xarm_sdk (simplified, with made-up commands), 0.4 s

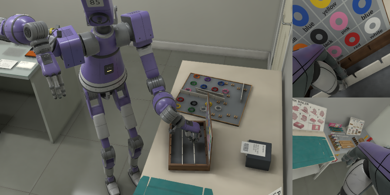R 430 -321 572, 0 0 -100, 100 0 0, 96, tips 15 -12 123, 21 106 124, 4 106 125, -13 107 122. L 518 255 51, 1 11 -99, -41 -91 -10, 0, tips 14 -40 124, 24 -52 126, 7 -54 125, -10 -43 56. Base. Camera 1574 -434 1397, -71 30 -64, 43 90 -6
right.set_servo_cartesian([430.5, -321.0, 571.6, -180.0, -0.1, 90.0])
right.set_gripper_position(850)
right.move_thumb(14.9, -12.0, 123.1)
right.move_index(21.1, 105.6, 124.2)
right.move_middle(3.9, 106.3, 125.3)
right.move_ring(-12.5, 106.7, 121.6)
left.set_servo_cartesian([518.0, 254.7, 51.0, -174.3, 2.2, -24.2])
left.set_gripper_position(0)
left.move_thumb(14.3, -40.2, 124.2)
left.move_index(23.8, -51.9, 125.5)
left.move_middle(6.7, -53.8, 124.6)
left.move_ring(-9.9, -43.0, 55.6)
base.move(0.0, 0.0, 0.0)

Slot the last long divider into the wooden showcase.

right.set_servo_cartesian([430.7, -321.0, 571.5, -180.0, -0.1, 90.0])
left.set_servo_cartesian([518.2, 253.5, 43.4, -174.4, 2.1, -24.3])
left.move_thumb(16.8, -60.4, 116.0)
left.move_index(21.2, -41.8, 121.8)
left.move_middle(5.7, -44.9, 119.8)
left.move_ring(-9.8, -43.0, 55.6)
